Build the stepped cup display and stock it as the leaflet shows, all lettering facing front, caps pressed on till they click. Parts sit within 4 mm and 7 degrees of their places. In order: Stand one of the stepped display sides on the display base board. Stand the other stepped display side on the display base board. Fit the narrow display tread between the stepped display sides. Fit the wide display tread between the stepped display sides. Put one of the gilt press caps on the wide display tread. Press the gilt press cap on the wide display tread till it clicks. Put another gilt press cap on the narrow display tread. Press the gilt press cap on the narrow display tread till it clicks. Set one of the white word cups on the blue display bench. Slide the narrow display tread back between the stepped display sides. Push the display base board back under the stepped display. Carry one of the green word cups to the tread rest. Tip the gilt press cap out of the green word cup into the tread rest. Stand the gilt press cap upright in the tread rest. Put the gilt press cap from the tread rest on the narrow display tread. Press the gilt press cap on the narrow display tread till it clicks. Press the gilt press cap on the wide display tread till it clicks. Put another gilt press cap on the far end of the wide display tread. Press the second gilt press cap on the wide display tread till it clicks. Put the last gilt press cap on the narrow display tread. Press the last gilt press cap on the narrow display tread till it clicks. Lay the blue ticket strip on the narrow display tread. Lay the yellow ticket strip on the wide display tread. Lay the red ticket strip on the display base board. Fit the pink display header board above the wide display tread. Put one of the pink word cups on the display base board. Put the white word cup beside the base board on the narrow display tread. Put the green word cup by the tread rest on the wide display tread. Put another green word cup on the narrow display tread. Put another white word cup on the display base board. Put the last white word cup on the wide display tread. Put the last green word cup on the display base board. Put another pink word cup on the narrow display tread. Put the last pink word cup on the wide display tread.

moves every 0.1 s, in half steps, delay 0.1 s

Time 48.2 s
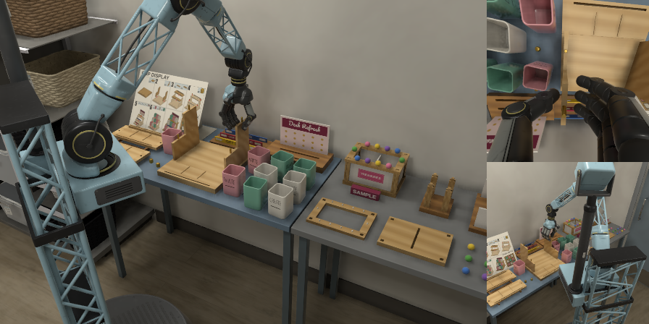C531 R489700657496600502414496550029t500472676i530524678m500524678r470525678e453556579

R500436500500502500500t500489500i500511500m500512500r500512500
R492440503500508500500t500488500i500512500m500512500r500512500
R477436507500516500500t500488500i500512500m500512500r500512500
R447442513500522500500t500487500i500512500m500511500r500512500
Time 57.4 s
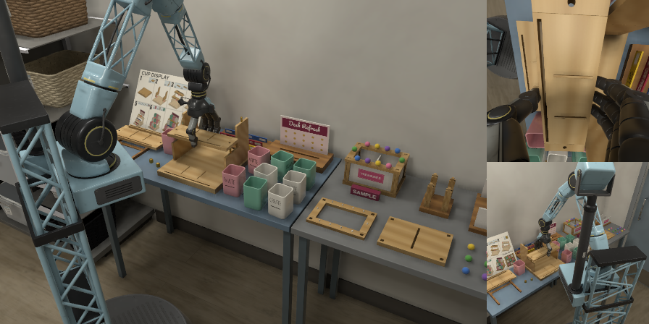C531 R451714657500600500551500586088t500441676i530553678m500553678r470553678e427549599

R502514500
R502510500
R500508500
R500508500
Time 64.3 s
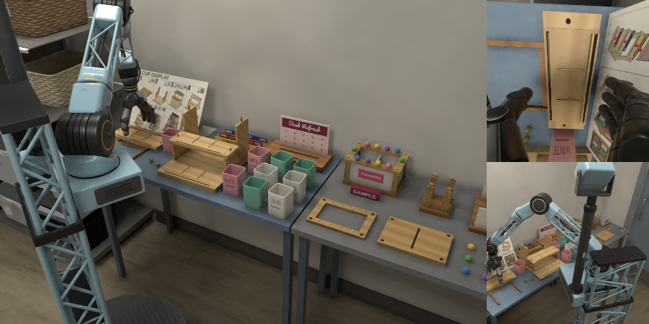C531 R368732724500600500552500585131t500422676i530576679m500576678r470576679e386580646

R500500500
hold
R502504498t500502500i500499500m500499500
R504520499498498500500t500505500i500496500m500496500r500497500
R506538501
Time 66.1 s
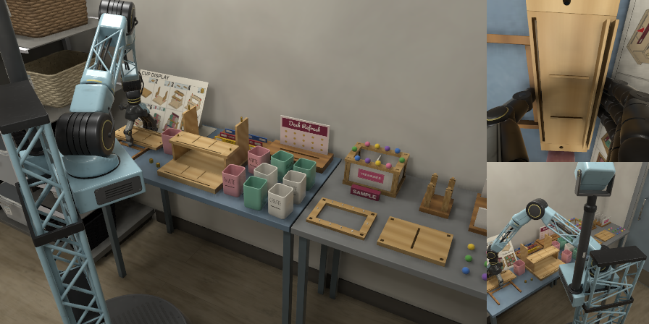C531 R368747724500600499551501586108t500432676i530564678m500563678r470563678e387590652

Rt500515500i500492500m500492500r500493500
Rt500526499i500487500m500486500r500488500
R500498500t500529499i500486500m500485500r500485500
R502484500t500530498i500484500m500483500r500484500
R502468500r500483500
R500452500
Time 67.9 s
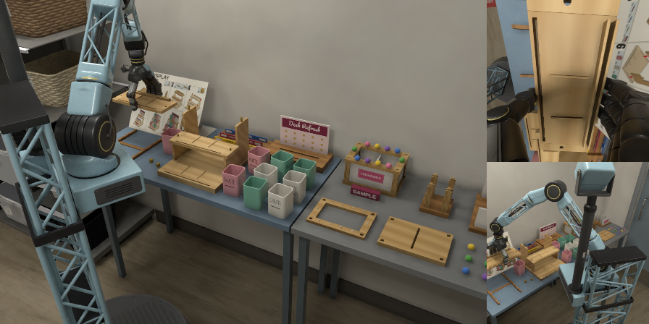C531 R383697717500600500551500586104t500435676i530562678m500562678r470562678e395558626

R591450459
R593460457
R595466455
R598474452e542480456
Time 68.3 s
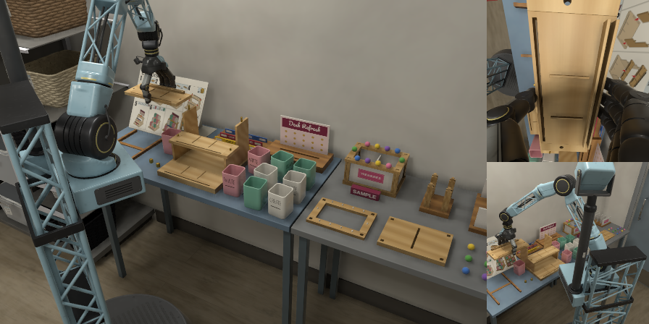C531 R404685707500600500551500586104t500435676i530562678m500562678r470562678e404549612

R601478454
R601484454
R599482454
R598484452
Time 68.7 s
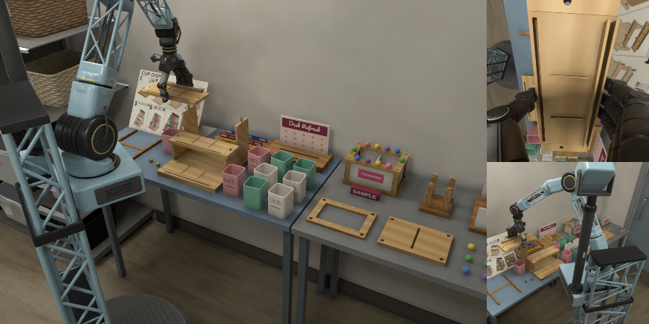C531 R425681697500600500551500586104t500435676i530562678m500562678r470562678e412546603

R600486452500500500500
R600490452
R598494452
R599500454
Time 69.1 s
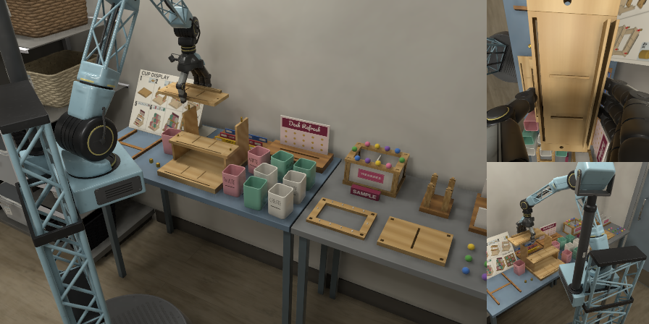C531 R444679689500600500551500586104t500435676i530562678m500562678r470562678e418544598

R593508457
R570520466
R541532478
R517534492
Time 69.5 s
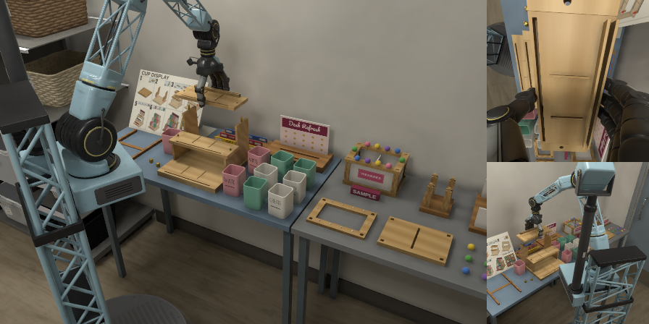C531 R462681680499600500551500586104t500435676i530562678m500562678r470562678e425545594

R504530497500500498500
R500520500
R498510500
R500506500
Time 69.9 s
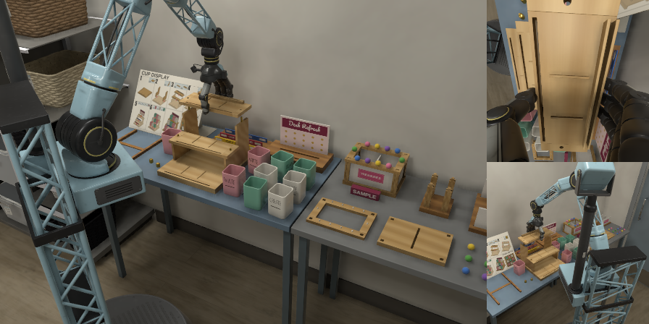C531 R465688679500600500551500586104t500435676i530562678m500562678r470562678e427548597

hold
hold
hold
R498498498
hold
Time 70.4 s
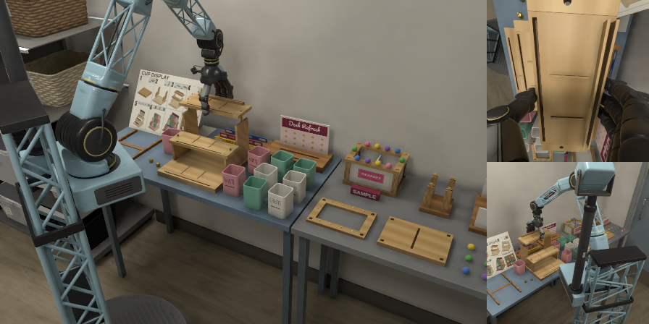C531 R465689679500600500551500586104t500435676i530562678m500562678r470562678e428548597

R500504500
R500512500
R500516500500498500500
R500512500
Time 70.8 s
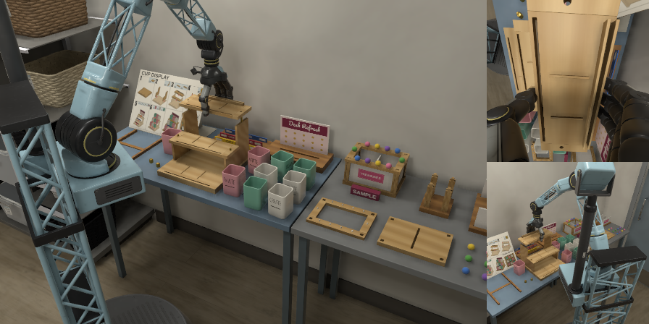C531 R464691679500600500551500586104t500435676i530562678m500562678r470562678e428549598

R500508498
R500508498
R500508498
R500504500
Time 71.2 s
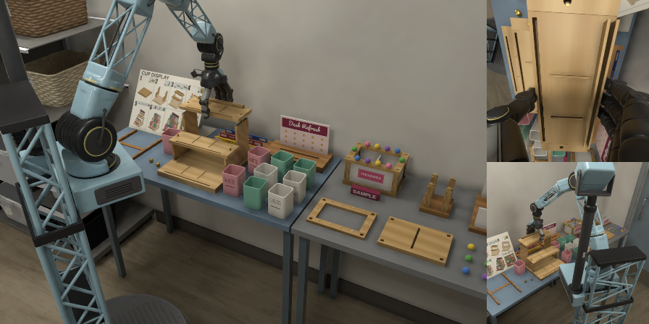C531 R464693679500600500550500586104t500435676i530562678m500562678r470562678e429550599

R500500500
hold
hold
R500506500
R500516498
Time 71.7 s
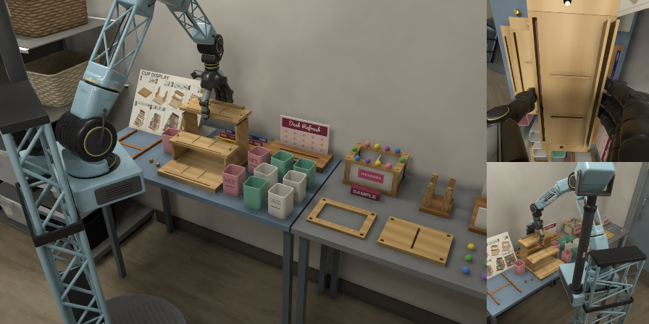C531 R464694679500600500550500586104t500435676i530562678m500562678r470562678e429550599

R500518498
R500514500
R500508500
R500504500
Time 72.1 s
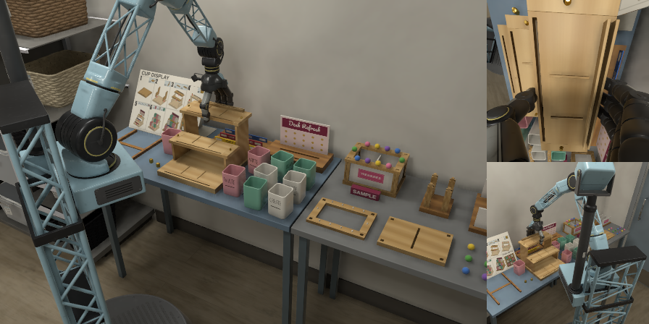C531 R464697679500600500550500586104t500435676i530562678m500562678r470562678e430551601

R500502500
hold
R500502500500500500500
hold
R500504498t500522500i500491500r500491500
Rt500516502i500498501m500490502r500498501
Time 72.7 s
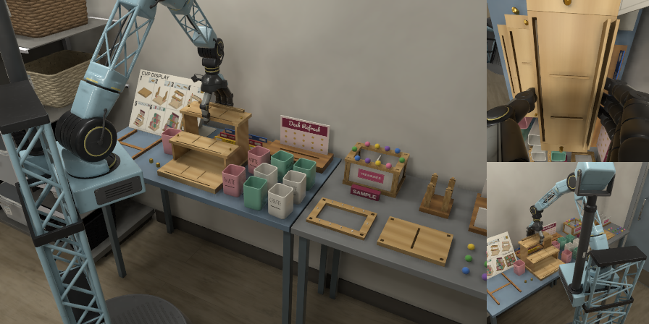C531 R464698679500600499550501586104t500435676i530562678m500562678r470562678e430552601

Rt500498504i500516500m500500503r500516500
Rt500479502i500542492m500517502r500542492
Rt500473499i500548487m500522500r500548487
Rt500477497i500541482r500541483
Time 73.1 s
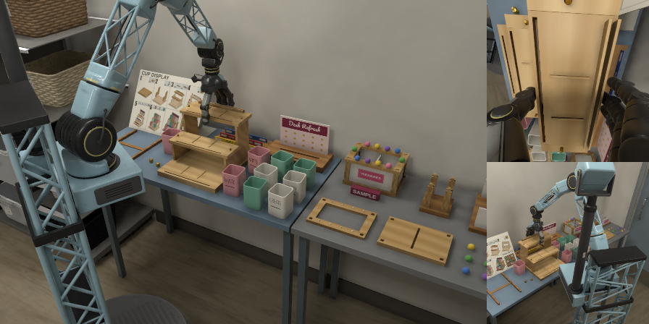C531 R464698679500600499550500586123t500425679i530590676m500572681r470590676e430552601

R500498500t500489498i500525484m500513498r500525484
Rt500496499i500514490m500507498r500513489
Rt500497499m500505499
R500496500t500500499m500499499
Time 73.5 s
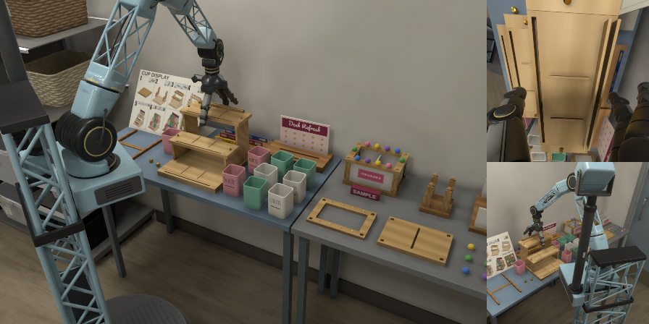C531 R464698679500600500550500586152t500409676i530624658m500589678r470620661e430552601

R500474500t500504500m500494500
R500452500t500508500m500491500
R500450498500496502500t500510500m500490500
R500460498500490502500t500511500m500490500
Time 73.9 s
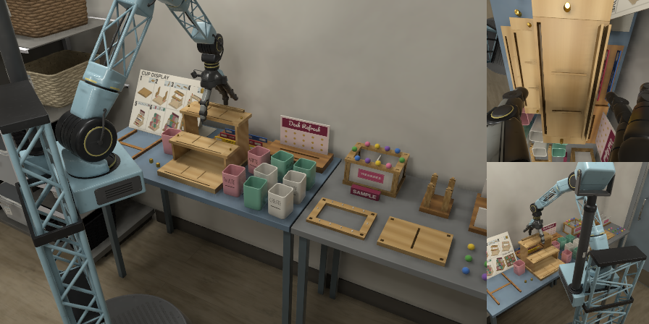C531 R464691679500600500549500587141t500416676i530625657m500580678r470619662e428549598

R496466499500480502500t500509500m500489500
R490462497502470502500t500507500m500489500
R479462495503464504500t500506499m500489500
R471470492503462504500t500506499m500489500
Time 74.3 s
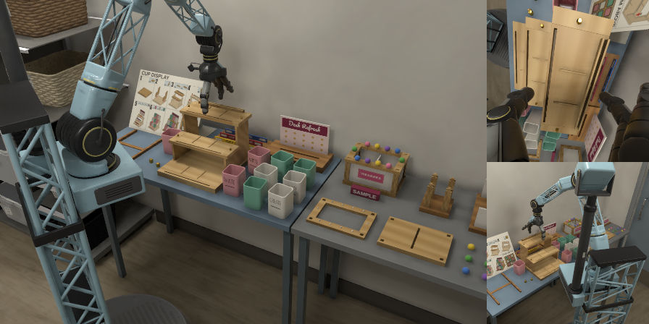C531 R463684679499600501535500594120t500425677i530625657m500569678r470619662e428547594

R462482491501460504500t500507499m500489500
R456488490501460504500t500508500m500489500
R456494490501462506500t500509500m500488500
R456500490501462506500t500509500m500488498
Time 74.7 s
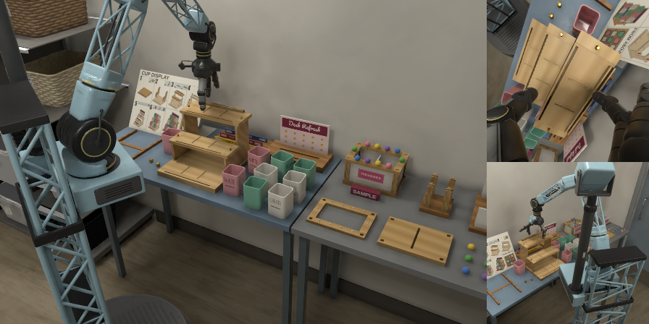C531 R454680677496600501506499600100t500432676i530625657m500556678r470619662e426544589

R456504490501462506500t500509500m500488493
R454506490501462504500t500509500m500489488
R456508490501462504500t500509500m500490485
R456512490499462504500t500510500m500490489
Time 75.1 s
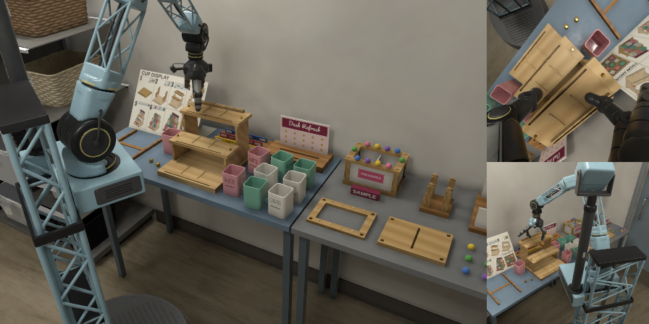C531 R445681675493600500478498598074t500442676i530625657m500539669r470619662e426542586

R458514490499462506500t500509498m500490494
R458514492499462506500t500510493m500496498
R458514490499462504500t500511488m500497499
R456514492499462504500t500511484m500497499
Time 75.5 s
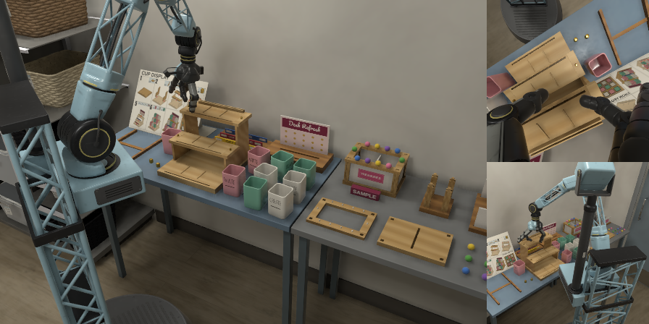C531 R435685672490599496448498586050t500456670i530625657m500530660r470619662e428543586

R456514492499462504500t500511488
R458516492499462504500t500509493m500498500
R458518490499462504500t500504500m500498499
R458518492499462504500t500501503i500497503m500490496r500503498
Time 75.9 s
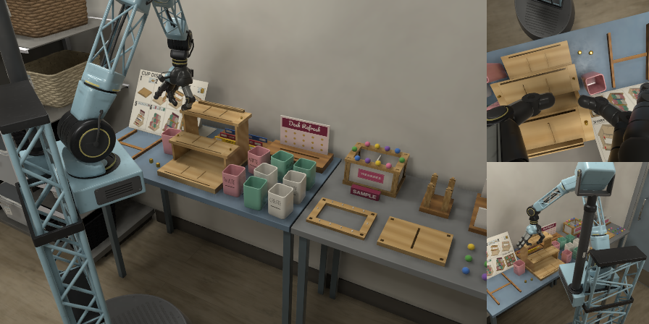C531 R427688670489599493429497570037t500467658i530625657m500528660r470619662e429544588

R458518492497462505500t500495500i500500499m500500501r500505495
R458518492496460503500t500499499i500500499m500502501r500505495
R458520492496462503500t500504498
R458520492496462503500t500505499i500502499
